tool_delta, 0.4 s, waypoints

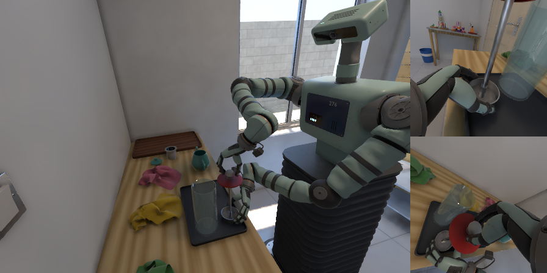R 64 374 544, 0 100 -1, -94 0 35, 34, tips 12 16 105, 18 62 105, 3 63 106. L 67 567 548, -77 58 -28, -34 0 94, 63, tips 13 -3 105, 17 -78 105, 3 -79 105. Base. Camera 592, -2 39 92, 100 6 0

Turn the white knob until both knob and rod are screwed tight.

R500500500500500494505t500497500i500502500m501501499 L500500500500500500485t501475498i499513500m500510499 B500500500
